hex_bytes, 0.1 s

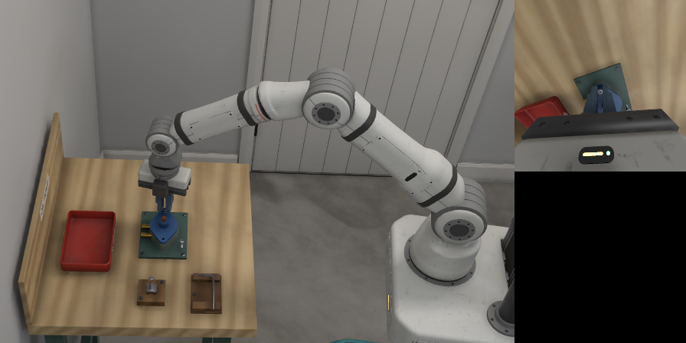R -93 1371 1254, 1 100 0, 98 -1 -21, 8. Camera 1427, 6 70 71, 100 -9 0

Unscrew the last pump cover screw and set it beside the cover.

7FF7FE7F480A8185B2FF3
